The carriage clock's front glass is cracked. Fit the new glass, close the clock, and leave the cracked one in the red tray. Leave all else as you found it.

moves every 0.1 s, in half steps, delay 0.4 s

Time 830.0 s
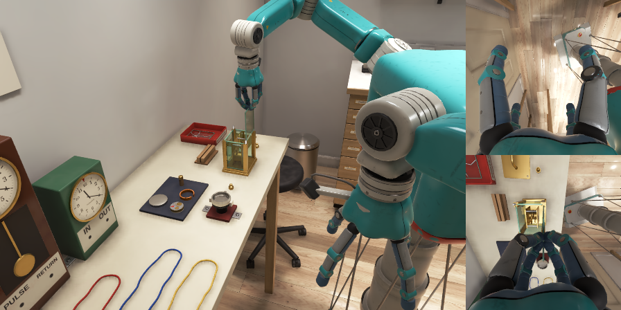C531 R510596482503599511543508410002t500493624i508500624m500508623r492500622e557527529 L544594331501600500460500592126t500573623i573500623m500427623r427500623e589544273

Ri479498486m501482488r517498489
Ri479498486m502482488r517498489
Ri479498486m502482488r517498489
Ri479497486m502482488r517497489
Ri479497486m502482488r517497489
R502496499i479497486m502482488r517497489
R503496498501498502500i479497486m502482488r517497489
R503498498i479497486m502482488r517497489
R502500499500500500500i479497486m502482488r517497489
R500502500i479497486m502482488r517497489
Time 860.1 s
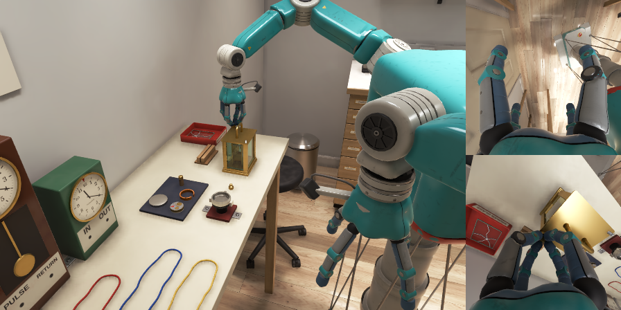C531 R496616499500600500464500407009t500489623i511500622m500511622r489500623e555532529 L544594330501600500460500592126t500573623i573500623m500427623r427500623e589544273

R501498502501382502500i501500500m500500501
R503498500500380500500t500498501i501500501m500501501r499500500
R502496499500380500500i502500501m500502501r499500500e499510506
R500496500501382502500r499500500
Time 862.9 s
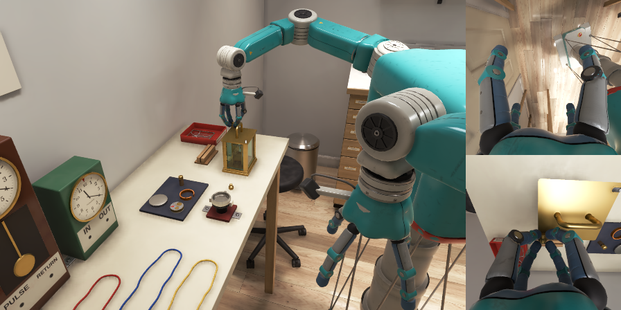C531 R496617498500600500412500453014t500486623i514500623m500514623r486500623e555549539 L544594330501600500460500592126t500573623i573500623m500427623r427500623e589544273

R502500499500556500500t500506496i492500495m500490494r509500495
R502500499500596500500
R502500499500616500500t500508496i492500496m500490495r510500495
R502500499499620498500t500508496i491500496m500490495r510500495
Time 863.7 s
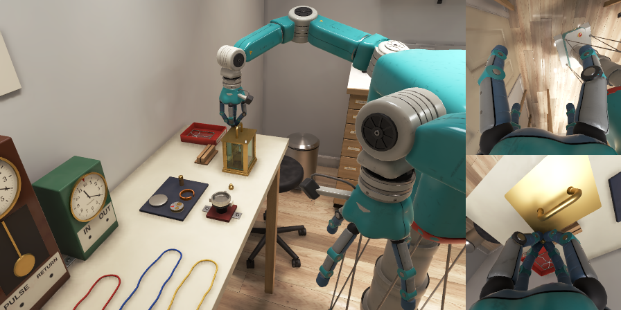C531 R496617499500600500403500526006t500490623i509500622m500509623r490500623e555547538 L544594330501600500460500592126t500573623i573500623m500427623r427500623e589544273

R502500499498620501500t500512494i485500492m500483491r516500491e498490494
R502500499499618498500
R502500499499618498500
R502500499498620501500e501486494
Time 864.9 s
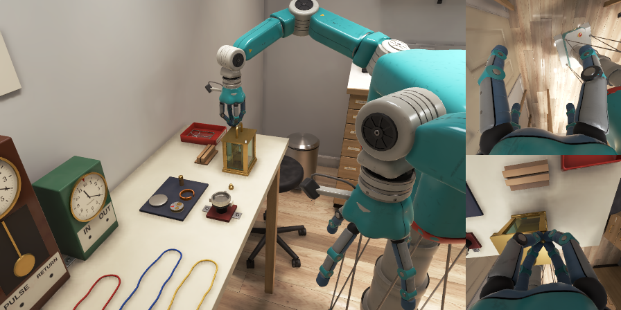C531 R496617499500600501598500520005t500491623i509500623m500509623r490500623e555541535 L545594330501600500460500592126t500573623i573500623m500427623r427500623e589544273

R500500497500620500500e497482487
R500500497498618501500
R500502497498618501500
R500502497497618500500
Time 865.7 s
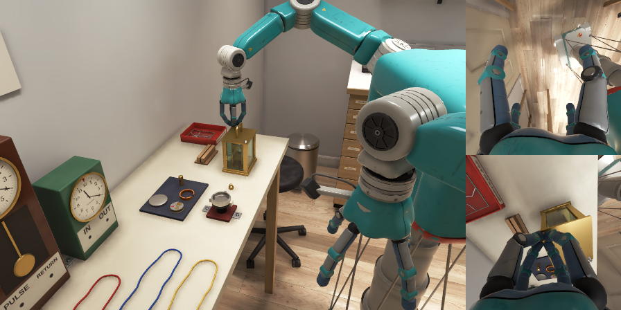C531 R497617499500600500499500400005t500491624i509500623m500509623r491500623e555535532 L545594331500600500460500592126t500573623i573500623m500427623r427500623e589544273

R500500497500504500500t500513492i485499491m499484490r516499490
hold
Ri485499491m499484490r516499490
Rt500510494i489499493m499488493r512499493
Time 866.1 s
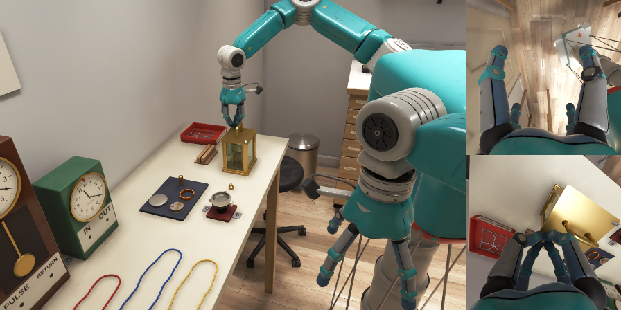C531 R496617499500600500439500420005t500491624i509500623m500509623r490500623e554531529 L545594330501600500460500592126t500573623i573500623m500427623r427500623e589544273

R500498497500494500500t500503498i496500498m500496498r504500498
R500496497500484500500t500499500i501500500m500501500r499500500
R502492499500444500500t500498500i502500500m500502500r498500500
R502488499500402500500t500497500i503500500m500504500r497500500
R500490500500384500500i504500500m500504500r497500500
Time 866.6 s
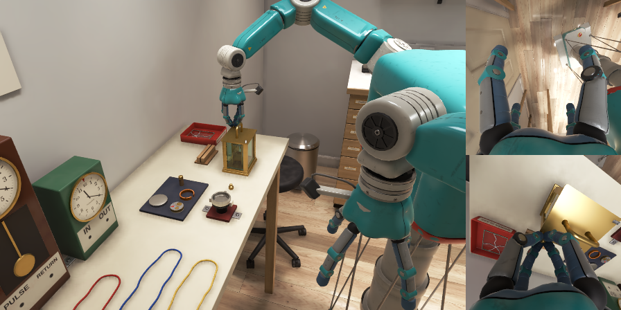C531 R496617499500600500439500421005t500491623i509500623m500509623r490500623e554531529 L545594331501600500460500592126t500573623i573500623m500427623r427500623e589544273

R501494502500382500500t500498500i503500500m500503500r498500500
R501496502500382500500m500502500e500514510
R503498500501380502500t500499499
R502498499501380502500
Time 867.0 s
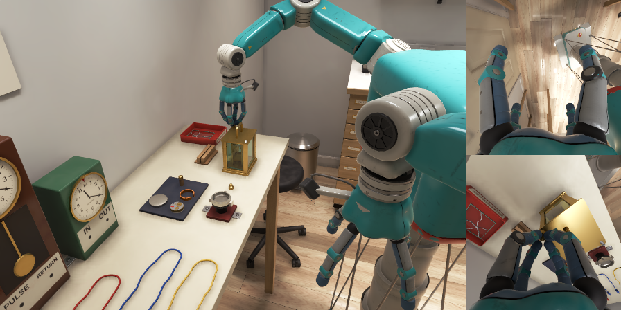C531 R496616498500600500485500401011t500487624i511500623m500511623r488500623e555533530 L544594330501600500460500592126t500573623i573500623m500427623r427500623e589544273

R501498502500380500500
R501498502500382500500e501512507
R501498502501382502500
R502496499501380502500
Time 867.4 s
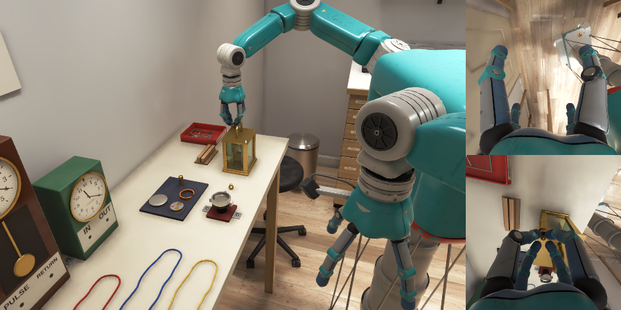C531 R496616498500600500568500427015t500486623i514500623m500514623r486500623e555536533 L544594330501600500460500592126t500573623i573500623m500427623r427500623e589544273

R502498499500380500500
R503498500502380499500e500508503
R503498500500382500500
R502496499500382500500
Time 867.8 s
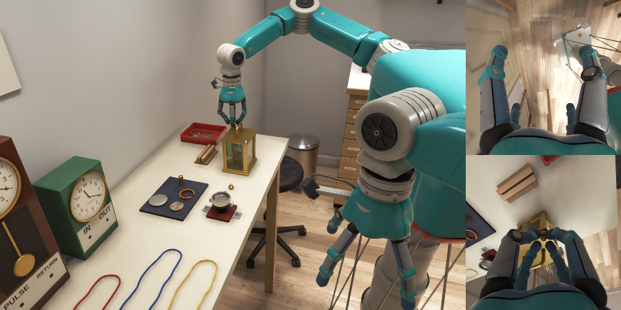C531 R496616499500600500600500495015t500485623i514500623m500514623r486500623e555539535 L544594330501600500460500592126t500573623i573500623m500427623r427500623e589544273

R501498502500380500500
R501498502501380502500e501508504
R503498500501382502500
R502496499500380500500
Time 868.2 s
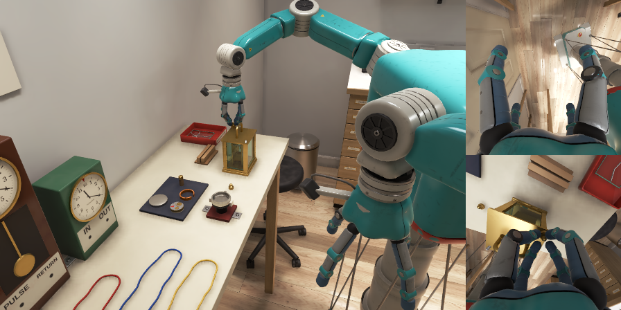C531 R496616498500600500557500582015t500485623i514500623m500514623r486500623e555542536 L544594330501600500460500592126t500573623i573500623m500427623r427500623e589544273

R501498502502380499500
R501498502500380500500e498506501
R502498499500382500500
R502498499500382500500
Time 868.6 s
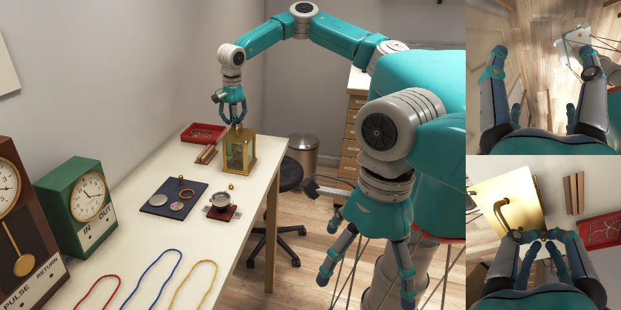C531 R496616498500600500472500596015t500485623i514500623m500514623r486500623e556544537 L544594330501600500460500592126t500573623i573500623m500427623r427500623e589544273

R503502500500380500500
R501506502500380500500e498508501
R502506499501388502500
R502502499501430502500
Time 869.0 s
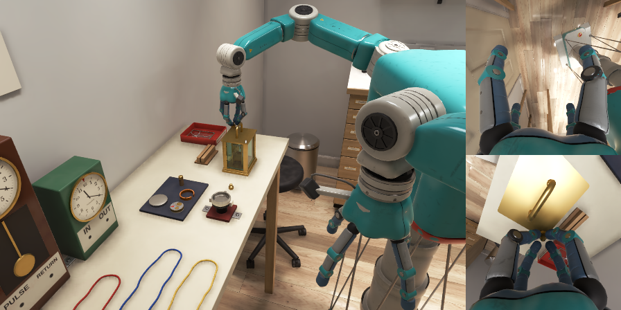C531 R496616498500600500408500538015t500485623i514500623m500514623r486500623e556546538 L544594330501600500460500592126t500573623i573500623m500427623r427500623e589544273

hold
R501498502500496500500
hold
hold
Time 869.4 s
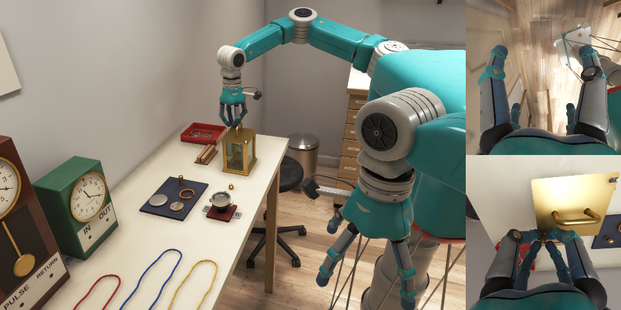C531 R496617498500600500407500464015t500485623i514500623m500514623r486500623e555548539 L544594331501600500460500592126t500573623i573500623m500427623r427500623e589544273

R502498499500502500500t500504500i497500500m500496500r504500500
R502498499500504500500i496500500m500495500r505500500
R502498499500508500500t500505500i496500500m500495500r505500500
R502498499500516500500t500499500i495500500m500500499r500500499
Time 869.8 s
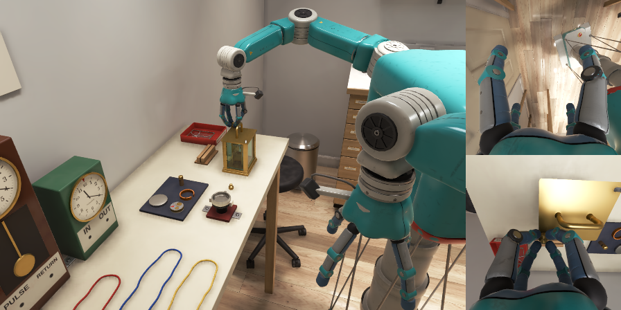C531 R496618499500600500411500453015t500485623i514500623m500514623r486500623e555549539 L544594330501600500460500592126t500573623i573500623m500427623r427500623e589544273

R503498500500554500500t500503498i496500498m500494497r506500497
R503500500500596500500t500506497i493500496m500490495r510500495
R501500502500616500500i493500495e499490496
R503500500499618498500i492500495m500490495r510500495
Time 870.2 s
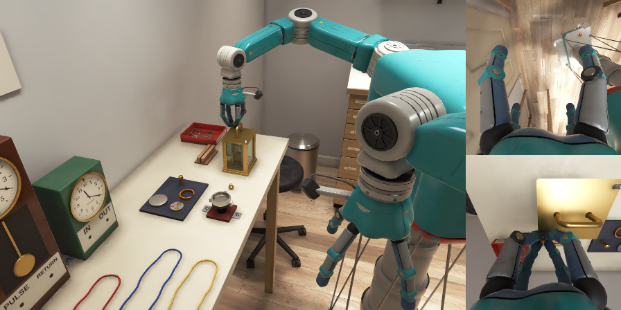C531 R496618498500600500409500458009t500489623i511500623m500511624r488500624e555549539 L544594330501600500460500592126t500573623i573500623m500427623r427500623e589544273

R503500500497618500500t500506497i491500495m500490495r510500495
R503500500498620501500t500507496i490500495m500488494r511500494
R503500500500620500500t500508496i489500494m500487493r513500493e498488494
R502500499499618498500t500508495i488500493m500486492r514500492
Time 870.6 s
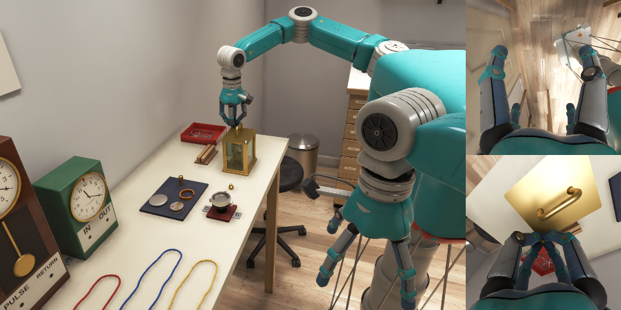C531 R496617499500600500403500526006t500490622i509500622m500509623r490500623e555547538 L544594330501600500460500592126t500573623i573500623m500427623r427500623e589544273

R502500499499618498500t500509495i486500492m500485491r515500491
R503500498498620501500
R503500498500620500500e501486494
R503500498500618500500
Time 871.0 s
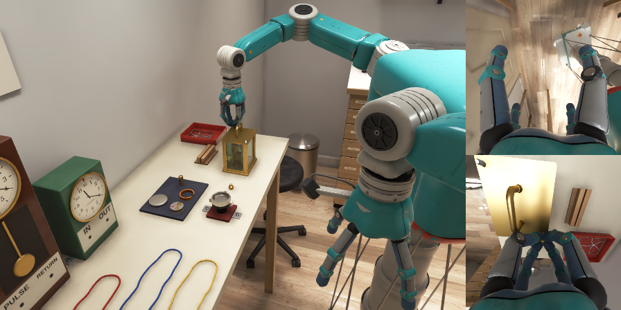C531 R496617499500600500460500591006t500491622i509500622m500509623r490500623e555545538 L544594330501600500460500592126t500573623i573500623m500427623r427500623e589544273

R503500498500618500500
R503500498498620501500
R502500499498620501500e499486493
R500500497498618501500
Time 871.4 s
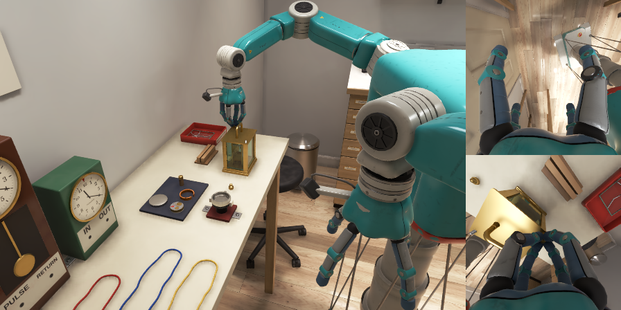C531 R496617499500600500546500589005t500491622i509500622m500509623r490500623e555543537 L544594331501600500460500592126t500573623i573500623m500427623r427500623e589544273

R500500497498618501500
R500500497498620501500
R500500497499620498500m501484491
R500500497499618498500e496486488
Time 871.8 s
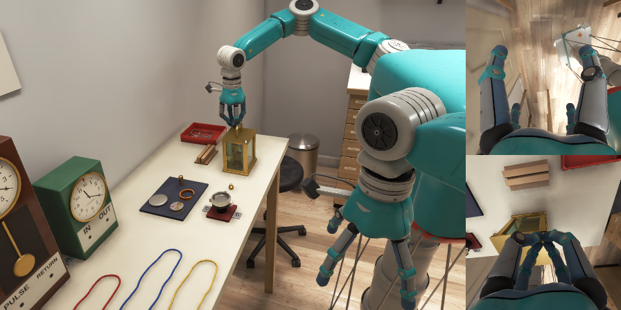C531 R496617499500600500598500520005t500491622i509500622m500509623r490500623e555541536 L545594331501600500460500592126t500573623i573500623m500427623r427500623e589544273

R500500497498618501500
R500500497498618501500
R500500497500618500500
R500500497500620500500e496480482
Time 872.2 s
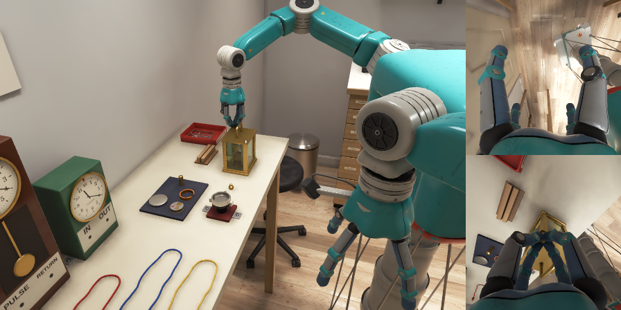C531 R496617499500600500584500445005t500491622i509500622m500509623r490500623e555539534 L545594331500600500460500592126t500573623i573500623m500427623r427500623e589544273

R500500497500620500500
R500500497500610500500
R500500497500570500500t500510494i487500492m501484490r516500491
Rm501484490
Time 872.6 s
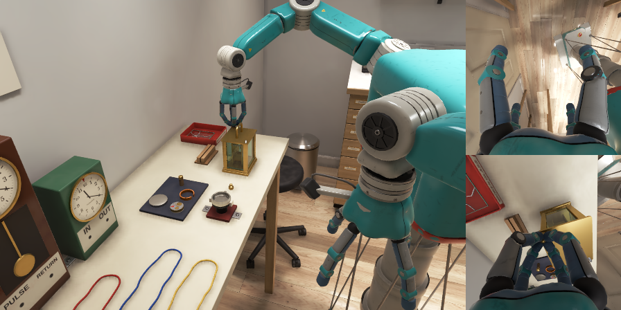C531 R497618499500600500499500400005t500491622i509500622m500509623r490500623e555536532 L545594331501600500460500592126t500573623i573500623m500427623r427500623e589544273

Rm501484490
Rm501484490
Rt500507496i490500495m501488493r512500494
R502498499498496501500t500503499i497500498m500496498r504500498
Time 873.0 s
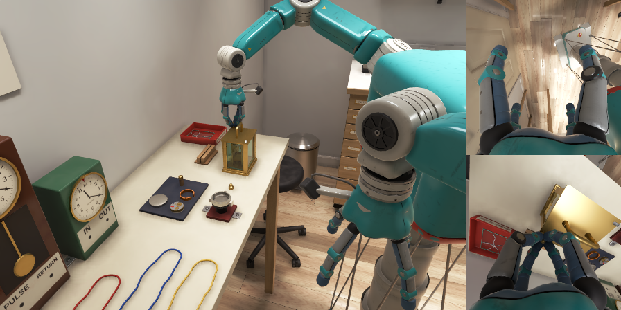C531 R496618499500600501439501421005t500491622i509500622m500509623r490500623e554532529 L545594331501600500460500592126t500573623i573500623m500427623r427500623e589544273

R502496499498484501500t500499500i501500500m500501500r499500500
R502492499500444500500t500498500i502500500m500502500r498500500
R502488499502402499500t500498500i502500500m500502500r498500500
R500490500500384500500
R500494500500382500500
R501496502501382502500t500499500i502500500m500502500r499500500e501510507
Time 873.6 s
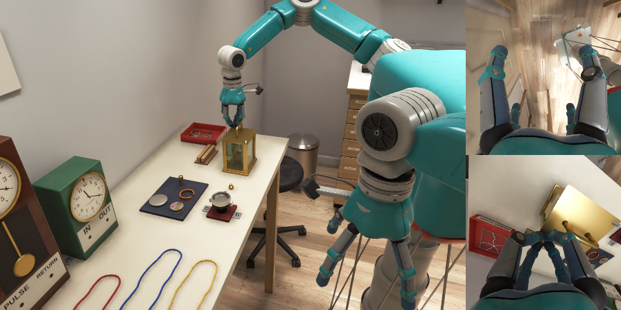C531 R496617499500600500443500418007t500490623i510500622m500510623r489500623e555532530 L544594331501600500460500592126t500573623i573500623m500427623r427500623e589544273

R501496502501380502500m500502500r498500500
R502496499500380500500t500499500m500502500
R503498500502382499500i502500501
R501498502501382502500i501500501
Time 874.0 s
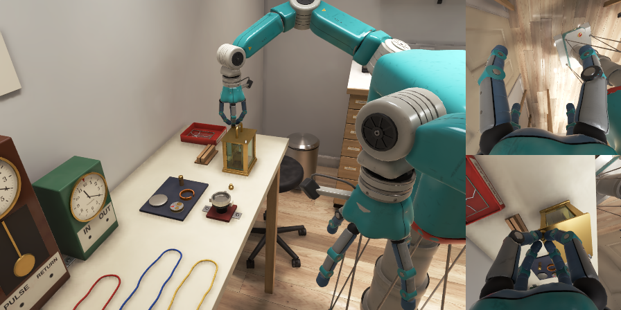C531 R496616498500600500519500402011t500488623i512500622m500511623r488500623e555536533 L544594330501600500460500592126t500573623i573500623m500427623r427500623e589544273

R501498502501380502500t500499500e501510507
R503498500500380500500
R502498499500380500500
R502498499500382500500
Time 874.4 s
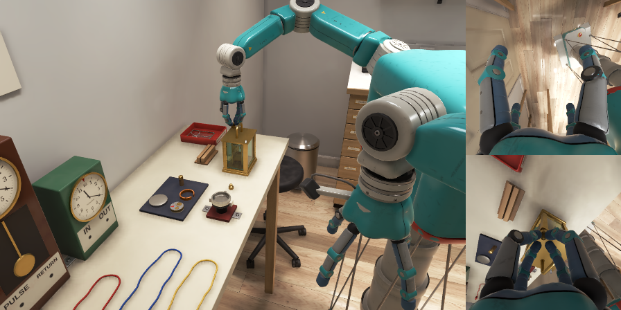C531 R496616498500600500588500453013t500487623i513500622m500513623r486500623e555538534 L544594331501600500460500592126t500573623i573500623m500427623r427500623e589544273

R503498500500382500500e500508503
R501498502501380502500
R500496500501380502500
R503498500500380500500
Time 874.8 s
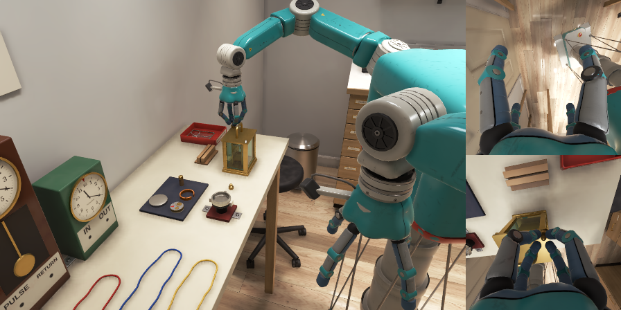C531 R496616499500600500596500529014t500486623i514500623m500514623r486500623e555541536 L544594330501600500460500592126t500573623i573500623m500427623r427500623e589544273

R503498500500382500500
R503498500502382499500e498506501
R502496499500380500500
R502496499500380500500
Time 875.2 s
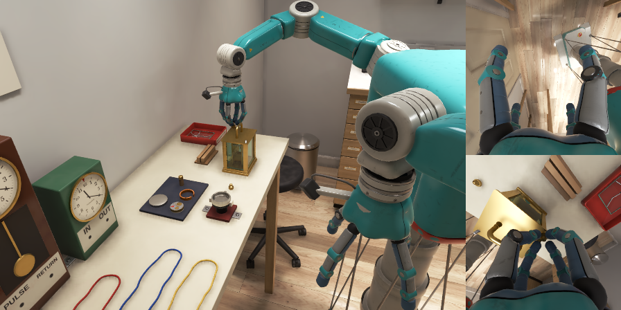C531 R496616498500600500527500596015t500486623i514500623m500514623r486500623e555543537 L544594330501600500460500592126t500573623i573500623m500427623r427500623e589544273

R501498502501380502500
R501500502501380502500e498506501
R502502499500382500500
R502504499500382500500
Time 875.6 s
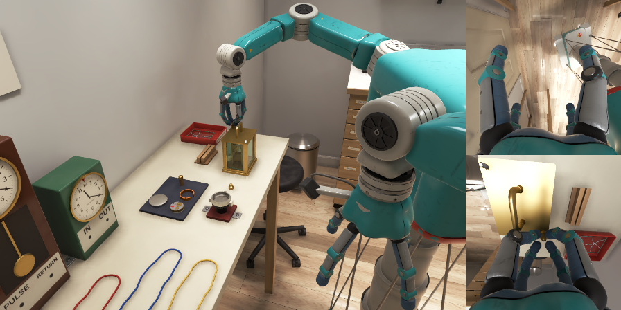C531 R496616498500600500451500587015t500486623i514500623m500514623r486500623e555545538 L544594331501600500460500592126t500573623i573500623m500427623r427500623e589544273

R501508502502388499500
R501504502502430499500
R502500499500474500500
hold
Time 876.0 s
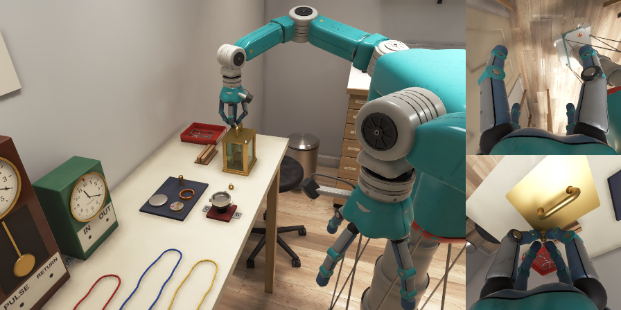C531 R496616498500600500400500506015t500486623i514500623m500514623r486500623e555547539 L544594330501600500460500592126t500573623i573500623m500427623r427500623e589544273

hold
R501496502500504500500t500503500i495500500m500497500r504500500
R500496500500506500500t500504500m500496500
R502496499500506500500t500504500i494500499m500496500r505500500
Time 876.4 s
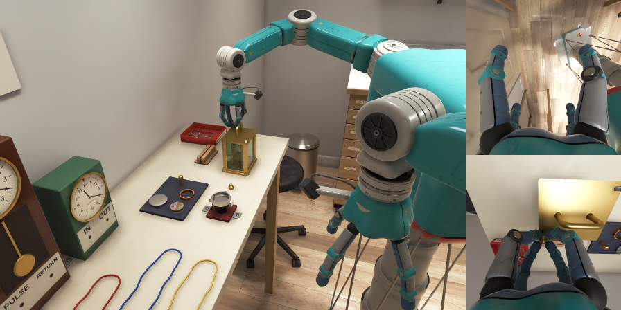C531 R496618498500600500411500454015t500486623i514500623m500514623r486500623e555550539 L544594330501600500460500592126t500573623i573500623m500427623r427500623e589544273

R503498500500516500500i499500499m500495500r501500500
R503500500500556500500t500501500i497500499m500498499r502500499e500492497
R503500500500596500500t500505497i490500495m500491495r510500495
R503500500500614500500
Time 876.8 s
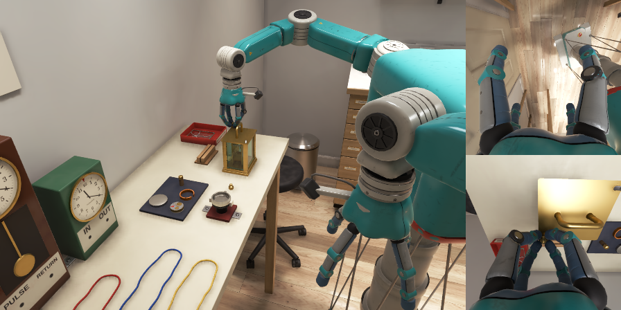C531 R496618499500600500411500455011t500488623i512500624m500512623r488500623e555550539 L544594330501600500460500592126t500573623i573500623m500427623r427500623e589544273

R501500502500618500500t500506497m500491495r511500495e499490496
R503500500500620500500t500506497i490500495m500490495r511500494
R503500500500620500500t500507497i489500494m500489494r512500494
R503500500498620501500t500507496i487500493m500487493r513500493
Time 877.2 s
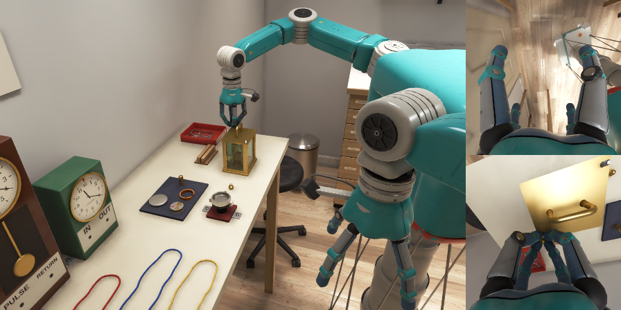C531 R496618498500600500400500493008t500489623i510500623m500510623r489500623e555548539 L544594330501600500460500592126t500573623i573500623m500427623r427500623e589544273

R503500500498620501500t500508495i486500492m500486492r514500492e498488494
R503500500499618498500t500509495i485500492m500485491r515500491
R502500499499618498500t500510494i484500490m500484490r516500490
R502500499500620500500i483500490m500483489r518500489
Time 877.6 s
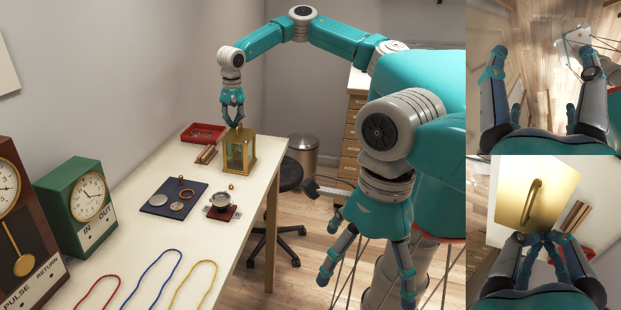C531 R496618499500600500432500573006t500491622i509500623m500510623r490500623e555547538 L544594330501600500460500592126t500573623i573500623m500427623r427500623e589544273

R503500498500620500500t500511494i482500489m500481489e501488494
R503500498500618500500t500512493i481500488m500480487r520500487
R503500498500618500500t500513492i479500487m500479486r521500486
R503500498498618501500
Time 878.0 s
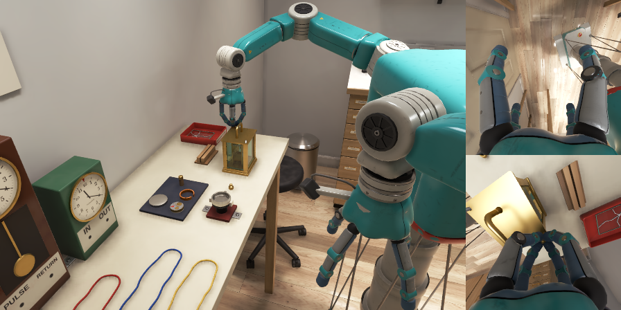C531 R496618499500600500503500600005t500491622i509500623m500509623r490500623e555544537 L544594330501600500460500592126t500573623i573500623m500427623r427500623e589544273

R503500498498618501500e499484493
R502500496500620500500i479500486m500478485r522500485
R502500496499620498500
R500500497498618501500
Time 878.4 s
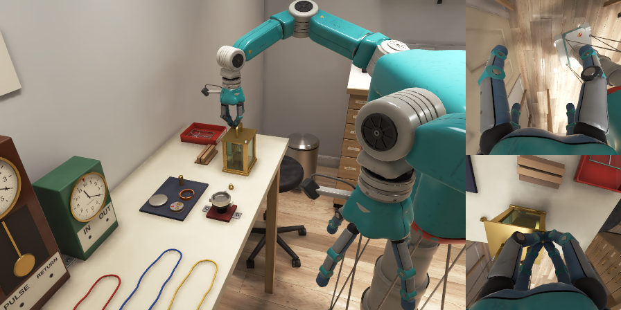C531 R496618499500600500586500551005t500491622i509500623m500509623r490500623e555542536 L544594331501600500460500592126t500573623i573500623m500427623r427500623e589544273

R500500497498618501500
R500500497498618501500e499482488
R500500497498620501500
R500500497500620500500
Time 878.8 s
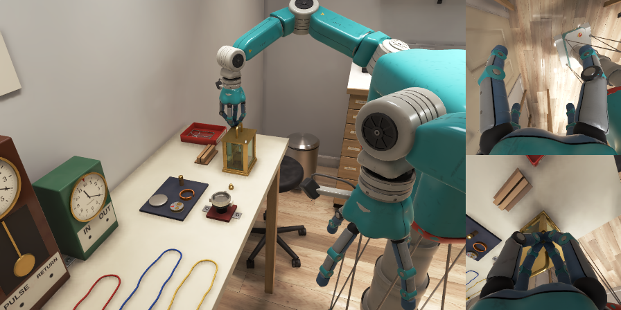C531 R496618499500600500594500465005t500491622i509500623m500509623r490500623e555539535 L544594331501600500460500592126t500573623i573500623m500427623r427500623e589544273

R500500497499618498500
R500500497497618500500
R500500497498612501500
R499500498500570500500
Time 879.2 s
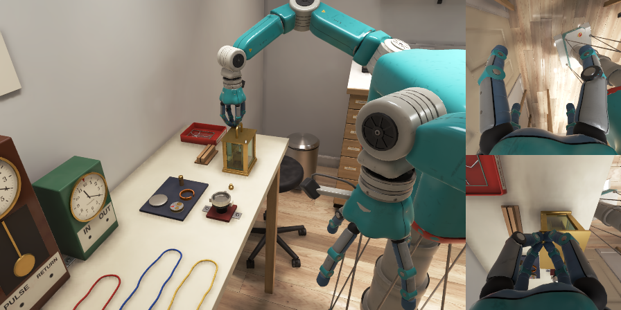C531 R497618499500600500532500405005t500491622i508500623m500509623r490500623e555536533 L545594330501600500460500592126t500573623i573500623m500427623r427500623e589544273

R500500500500526500500
Ri480500487m499480486
hold
Rt500511493i485500491m499485490r518500489
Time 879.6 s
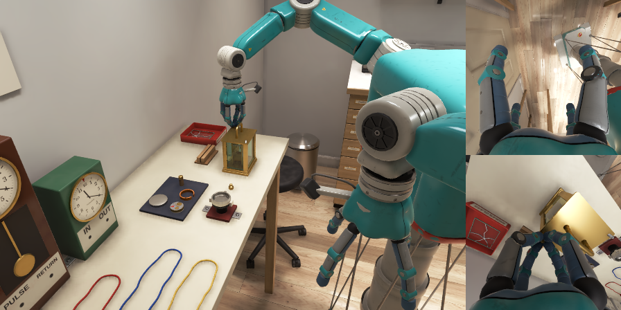C531 R497618499500600500448500414005t500490622i508500623m500508622r490500623e554533531 L545594330501600500460500592126t500573623i573500623m500427623r427500623e589544273

R500498500t500504498i495500497m500495497r506500497
R500494500t500499500i501500500m500501500r499500500
R500472500500496500500t500498500i502500500m500502500r498500500
R501446494500486500500t500497500i503500500m500503500r497500500e512476496
R502428476500450500500t500494500i508500500m500507500r494500500
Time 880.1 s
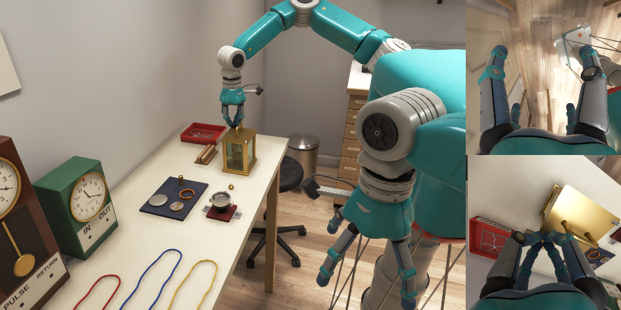C531 R496618498500600500439500421005t500490622i508500623m500508622r490500623e554533530 L545594330501600500460500592126t500573623i573500623m500427623r427500623e589544273

R502428453500414500500
R497452428501396502500m500506500
R497484411501390502500m500504501
R497512406502390499500
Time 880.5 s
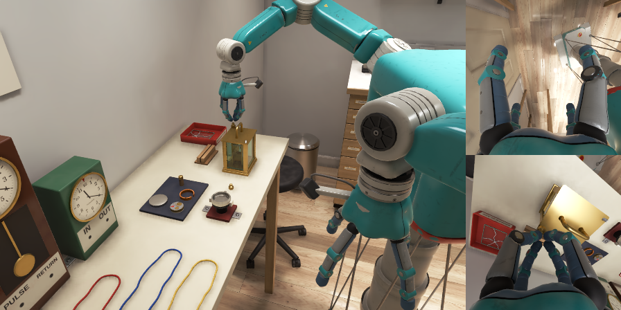C531 R496610498500600500447500415010t500487623i510500623m500510622r487500623e556531530 L544594331501600500460500592126t500573623i573500623m500427623r427500623e589544273

R497530408502390499500
R499546417500390500500e457530455
R498558426498390501500
R498568433498390501500
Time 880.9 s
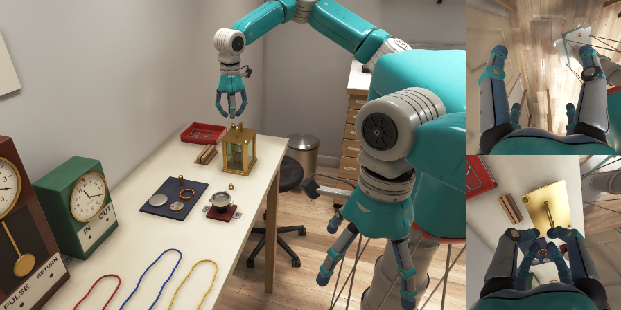C531 R496603481500600500522500402021t500483623i517500623m500517623r483500623e553529525 L544594330501600500460500592126t500573623i573500623m500427623r427500623e589544273

R499576440501390502500
R499582453501390502500
R500584464500392500500
R502582476498402501500
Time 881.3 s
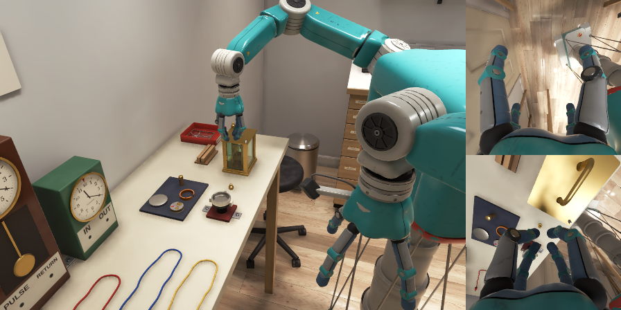C531 R495614464500600500587500450021t500483623i517500623m500518623r483500623e543536515 L544594330500600500460500592126t500573623i573500623m500427623r427500623e589544273

R500574487498418501500
R501548494500450500500
R502524499501478502500
R503508500
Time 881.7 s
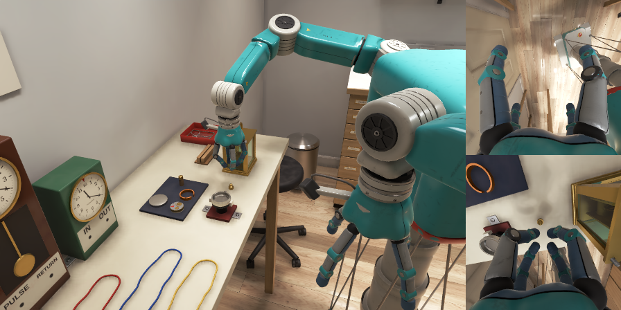C531 R495633454500600500596499529021t500483623i517500623m500518623r483500623e536549508 L544594330501600500460500592126t500573623i573500623m500427623r427500623e589544273

hold
hold
R499516498e498508494
R497532500e495516487
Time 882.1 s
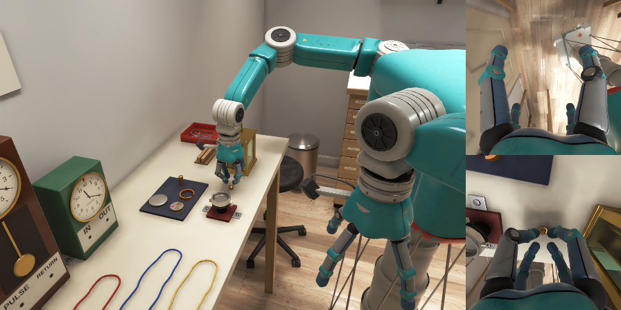C531 R495643453500600500582500558021t500483623i517500623m500518623r483500623e534558506 L544594330501600500460500592126t500573623i573500623m500427623r427500623e589544273

R498532501
R498520501
R501508502
R503502500
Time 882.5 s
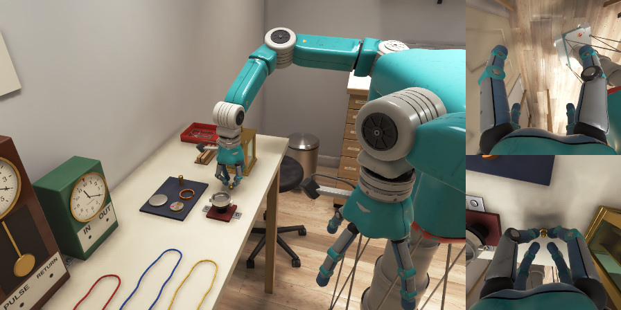C531 R495645452500600500582500558021t500483623i517500623m500518623r483500623e534558505 L544594330501600500460500592126t500573623i573500623m500427623r427500623e589544273

hold
hold
Rt500504500i496500500m500496500r504500500
hold
